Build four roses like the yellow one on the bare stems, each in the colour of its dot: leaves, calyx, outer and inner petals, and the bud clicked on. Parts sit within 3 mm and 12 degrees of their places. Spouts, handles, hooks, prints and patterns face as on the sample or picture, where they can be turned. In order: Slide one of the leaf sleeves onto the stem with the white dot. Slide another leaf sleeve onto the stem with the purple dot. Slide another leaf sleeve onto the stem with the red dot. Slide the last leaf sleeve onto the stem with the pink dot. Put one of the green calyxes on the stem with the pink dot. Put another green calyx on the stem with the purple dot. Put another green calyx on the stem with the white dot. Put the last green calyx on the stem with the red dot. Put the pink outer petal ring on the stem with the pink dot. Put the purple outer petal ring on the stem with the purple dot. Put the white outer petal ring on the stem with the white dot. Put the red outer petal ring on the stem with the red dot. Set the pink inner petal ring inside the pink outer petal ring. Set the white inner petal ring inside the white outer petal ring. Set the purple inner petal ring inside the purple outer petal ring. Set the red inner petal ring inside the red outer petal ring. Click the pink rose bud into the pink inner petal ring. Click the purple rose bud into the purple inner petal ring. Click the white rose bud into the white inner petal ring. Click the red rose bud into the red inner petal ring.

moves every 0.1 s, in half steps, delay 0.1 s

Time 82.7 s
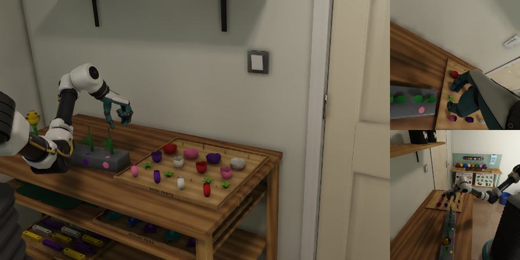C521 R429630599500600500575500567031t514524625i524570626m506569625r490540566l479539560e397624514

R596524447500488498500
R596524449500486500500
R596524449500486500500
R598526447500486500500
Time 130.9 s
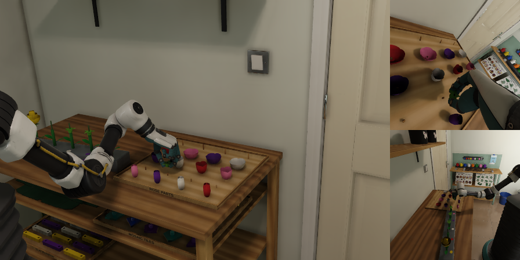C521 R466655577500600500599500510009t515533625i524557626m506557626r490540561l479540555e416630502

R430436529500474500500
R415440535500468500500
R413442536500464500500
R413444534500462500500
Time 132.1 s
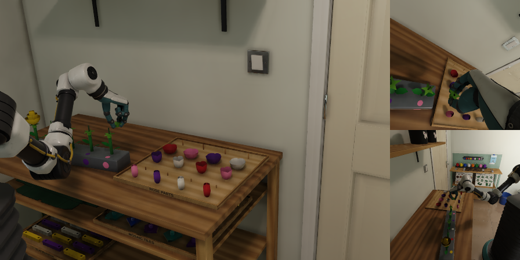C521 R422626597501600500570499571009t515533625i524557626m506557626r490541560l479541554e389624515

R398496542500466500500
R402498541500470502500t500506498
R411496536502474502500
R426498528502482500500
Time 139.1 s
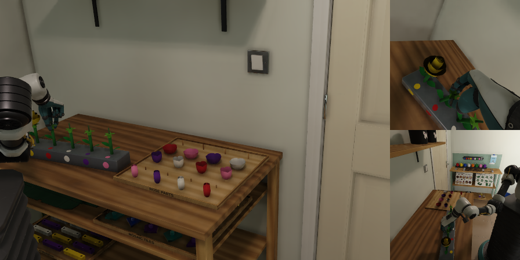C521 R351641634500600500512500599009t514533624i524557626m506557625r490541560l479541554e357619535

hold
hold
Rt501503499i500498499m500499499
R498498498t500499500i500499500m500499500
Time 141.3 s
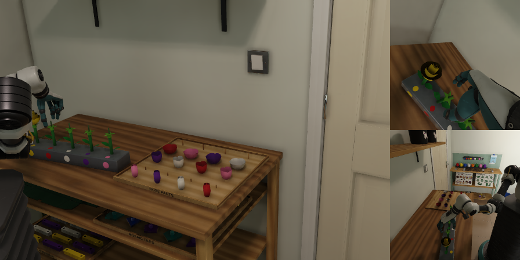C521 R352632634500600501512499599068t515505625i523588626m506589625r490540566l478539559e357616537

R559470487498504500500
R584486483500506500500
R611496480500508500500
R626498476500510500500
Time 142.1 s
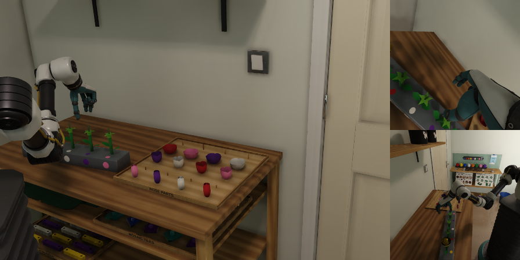C521 R390626628500600500523500597068t515505625i523588626m506589625r490540566l478539559e381624539

R638500474500514500500
R636502476500516500500
R634516473500516500500
R630532475500516498500
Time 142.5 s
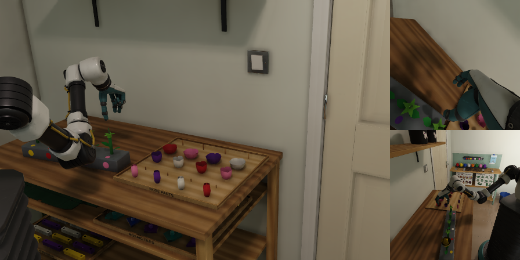C521 R418627623500600500532500595068t515505625i523588626m506589625r490540566l478539559e406625535

R628542474500516498500
R630544475500516500500
R628542476500514500500
R630544477500514500500
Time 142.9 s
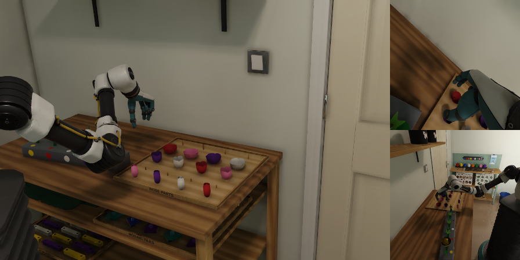C521 R444635619500600500543500590068t515505625i523588626m506589625r490540566l478539559e429623525

R628544476500512498500
R624542476500512498500
R609540477500510498500
R594536481502508500500
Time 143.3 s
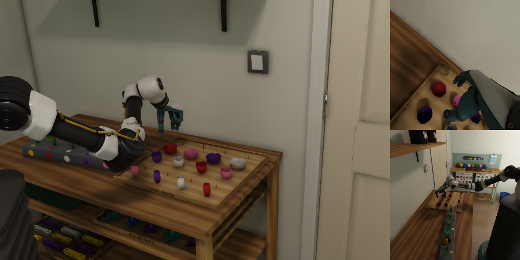C521 R470644615500600499550500586068t515505625i523588626m506589625r490540566l478539559e443617517

R567536487
R544538489500502498500
R519532493500502498500
R507520497
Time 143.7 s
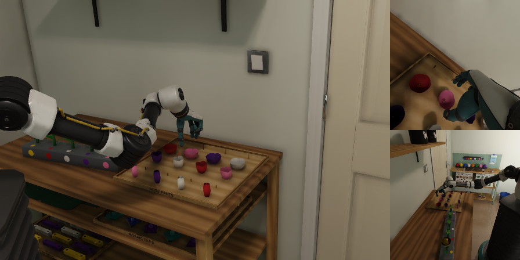C521 R487654612500600500554500584068t515505625i523588626m506589625r490540566l478539559e446615515

R500508498
hold
hold
hold
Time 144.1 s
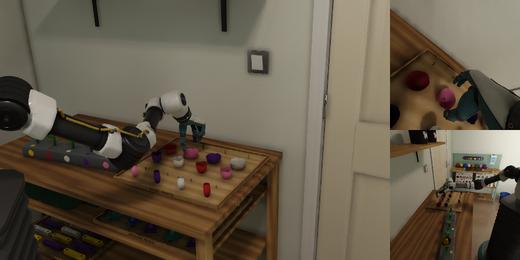C521 R487656612500600500554500584068t515505625i523588626m506589625r490540566l478539559e446615515

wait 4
R496508497
R496522499
R496532497
R496528499
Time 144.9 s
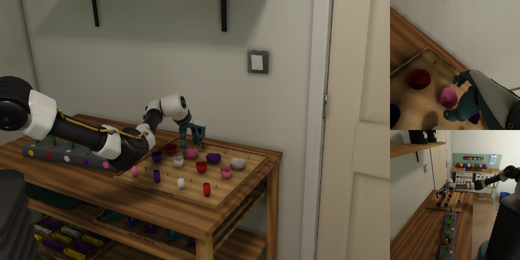C521 R487659612500600500554500584068t515505625i523588626m506589625r490540566l478539559e445616515

R498520498
R498510498
hold
R498498498
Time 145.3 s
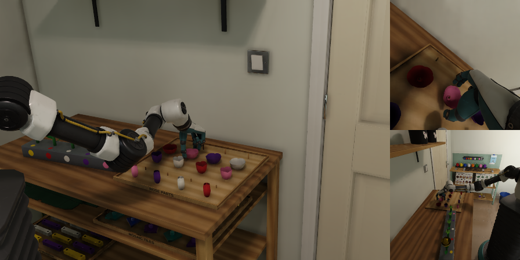C521 R487664612500600500554500584068t515505625i523588626m506589625r490540566l478539559e443618516

hold
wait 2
Rt500504500i500496500m500495500
hold
Rt500504500i500496500m500495500
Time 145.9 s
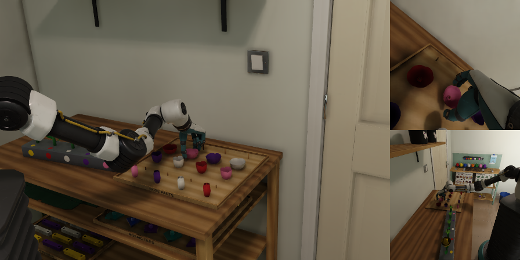C521 R487664612500600500554500584065t515507625i523586626m506586625r490540566l478539559e443618516

Rt500504500i500496500m500495500
Rt499504500i500496500m500495500
Rt499504500i500495500m500495500
Rt500504500i500495500m500495500
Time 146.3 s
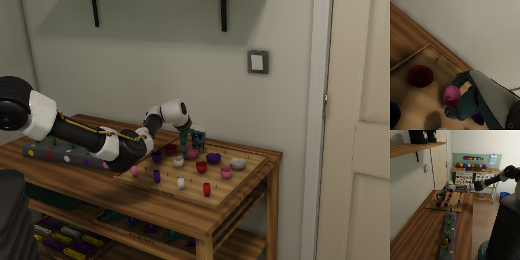C521 R487664612500600500554500584054t515511625i523581626m506580626r490540566l478539559e443618516

Rt500504500i500495500m500495500
Rt500499500i500495500m501500500
Rt500502500i500499500m500499500
Rt500506499i500498499m500497499r500501498l501500499
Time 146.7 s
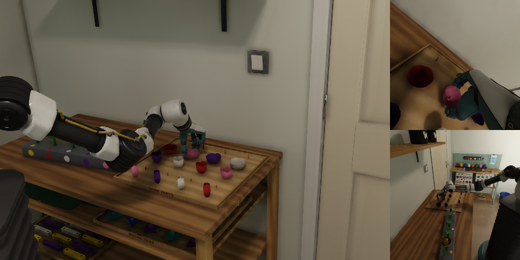C521 R487664612500600500554500584051t515511625i524577626m506578626r490540566l478539559e443618516

Rr500500497l501500497
R496488497
R496474497i500497500r500500497
R494454497r500500497l500500498
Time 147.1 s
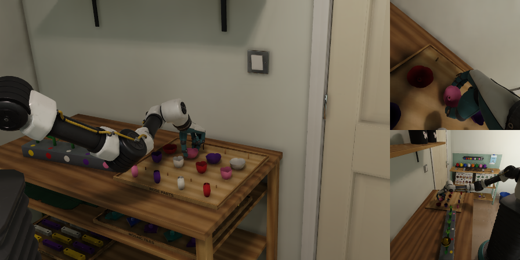C521 R487663612500600500554500584050t515513624i524577625m506578625r490540563l479539557e443618516

R490436496
R472430495500498500500
R444436493t501506500m500497499r499501499l500501499
R420444493500496500500
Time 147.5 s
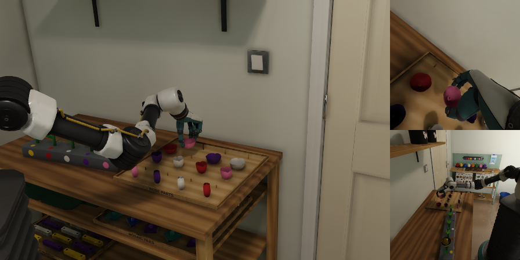C521 R483652612500600500554500584050t515512624i524577625m506577625r491540561l479540555e446615514

R404448492500496500500
R394450493500494500500
R394452493498492502500
R394450493498492502500
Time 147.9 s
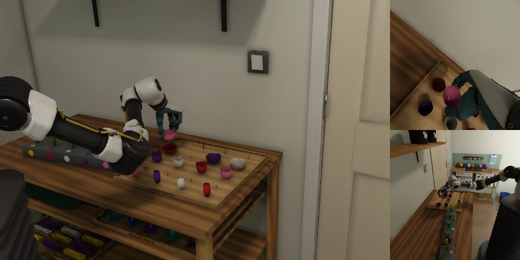C521 R464642610501600500551499586050t515512624i524577625m506577625r490541560l478541555e446617511

R394450493500492502500
R392450492500492500500
R391450494500492500500
R393452495500494500500
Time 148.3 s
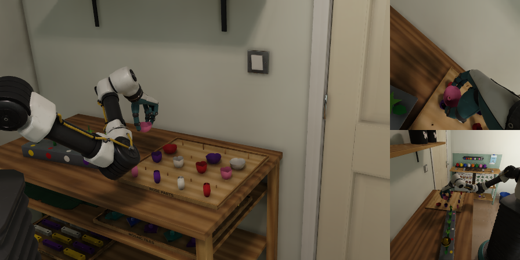C521 R443632609501600500546499589050t515512624i524577625m506577625r490541560l478541555e438623516

R394452493500494502500
R402454492498494500500
R414460494498494500500
R430474495
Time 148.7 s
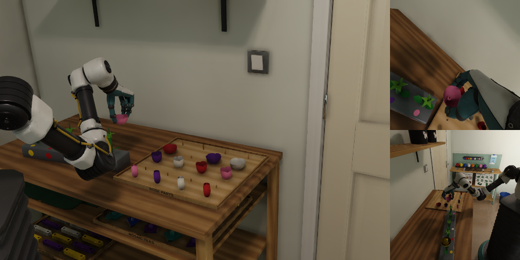C521 R423624608501600500542500591050t515512624i524577625m506577625r490541560l478541555e419629525

R448492495
R466508494
R483514495
R492512497
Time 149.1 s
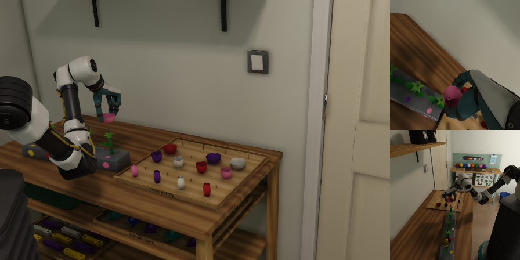C521 R414623607501600500541500591050t515512624i524577625m506577625r490541560l478541555e405631529

hold
hold
Rt499506500i499497500r500501499
hold
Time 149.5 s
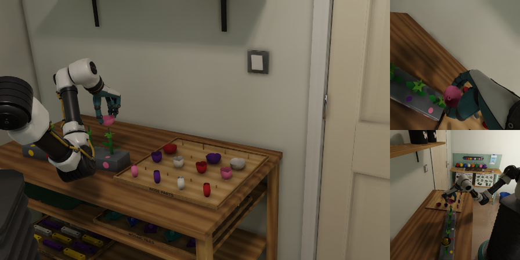C521 R413625607501600500541500591050t515512624i524577625m506577625r490541560l478541555e404632528

hold
R498498498
hold
hold
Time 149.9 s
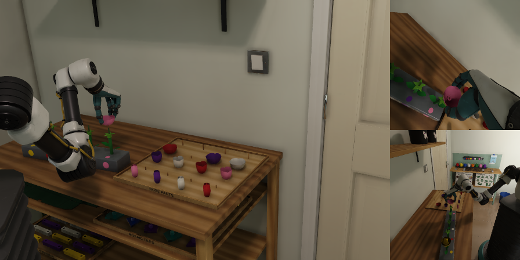C521 R413625607500600500541500591050t514512624i523577626m506577625r490541560l478541554e404632528

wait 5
R496500499
R496504501
R496506499
R498506498
R498508498
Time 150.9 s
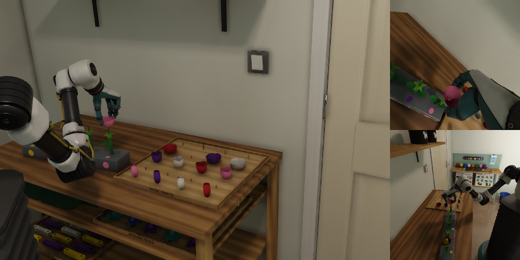C521 R413626607500600500541500591050t514512624i523577626m506577625r490541560l478541554e404633528

R498508498
R496508497
R496506497
R498506498
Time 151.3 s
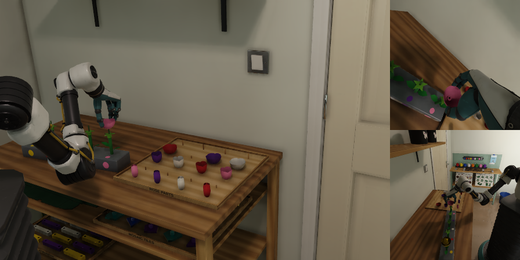C521 R413628607500600500541500591050t514512624i523577626m506577625r490541560l478541554e404634527

R498508498
R498508498t501506499m500497500
R498508498
R498506498
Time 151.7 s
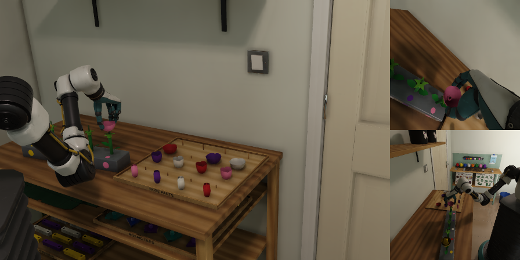C521 R413630607500600500541500591050t514513624i523577626m506577625r490541560l478541554e404634525

R498506498
R498506498
R496506497
hold
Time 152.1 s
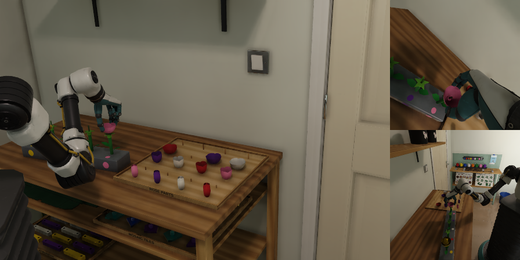C521 R413632607501600500541500591050t515513624i523577626m506577626r490541560l478541554e404635524

hold
hold
R498496498t500503500i500498500m500499500
Rt500501500i500499500m500499500
R498498498t500498500i500502500m500502500
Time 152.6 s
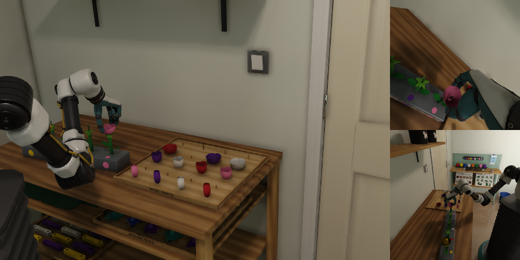C521 R413633607500600500541500591050t515512624i523577626m506578626r490541560l478541554e404636524

Rt500496500i500504500m500504500
Rt500491500i500512500m500512500r500500502l500499501
Rt500493500i500510500m500510500l500499503
Rt500497500m500506499r500501503l501498503
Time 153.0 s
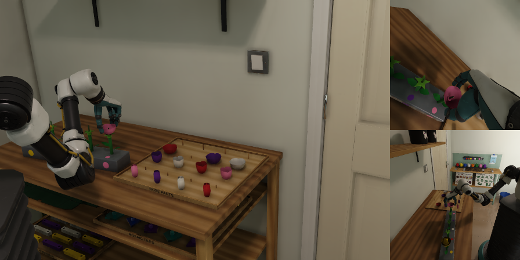C521 R413633607500600500541500591064t515506624i523585626m506585626r490541561l478540555e404636524

Ri500501499r500500502l501499503
R498488498r500500502
R498472498r500500502
R504458499r500500502l500500501
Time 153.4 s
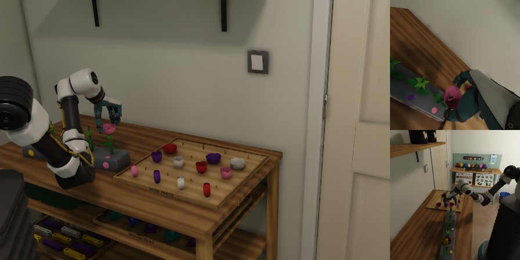C521 R413632607500600500541500591068t514505624i523588625m506588625r490541563l479539558e404635524

R513452496
R531464495r500499501
R554486493r500499501
R579508491500502500500
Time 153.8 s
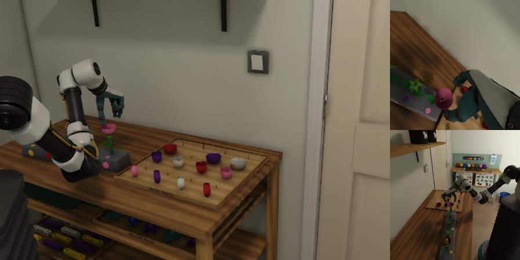C521 R417625607501600500541500591068t514505624i523588625m506588625r490541565l479539559e408632527

R599522488500504500500
R610526486502506500500
R612528486502506500500
R610528486500506500500
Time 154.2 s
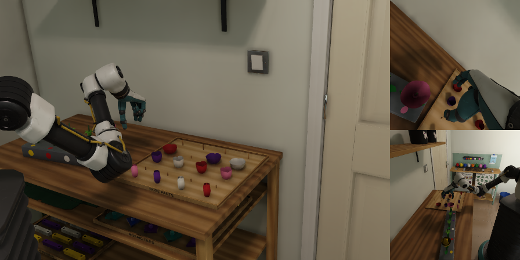C521 R438630605500600500544500590068t514505624i523588625m506588625r490540566l479539559e432627518

R612530486500506500500
R611528488502506500500
R609528488502506500500
R611528488500506498500
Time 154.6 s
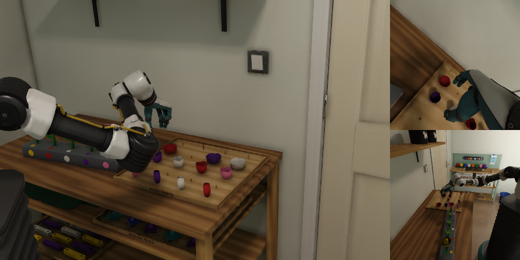C521 R461637603500600500548500588068t514505624i523588625m506588625r490540566l479539559e454612504

R611528488500506498500
R611528490500506500500
R611530488500506500500
R609530488500506498500
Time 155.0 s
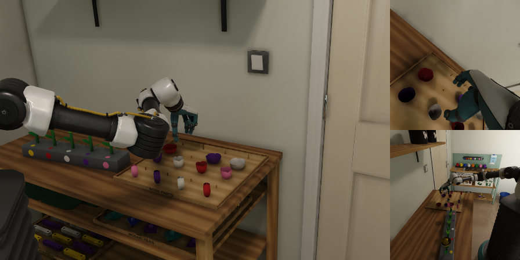C521 R487644601500600499552501586068t514505624i523588625m506588625r490540566l479539559e462600499

R605528489
R587530490502504498500
R562538492
R535536494
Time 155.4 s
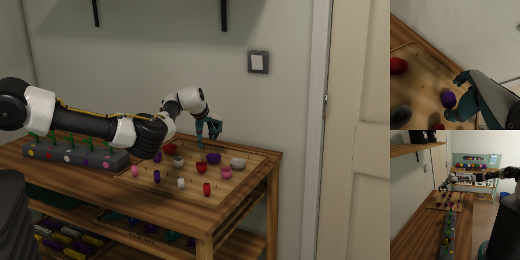C521 R504650599500600500554500584068t514505624i523588625m506588625r490540566l479539559e460602502

R515528496
R503516496
hold
hold
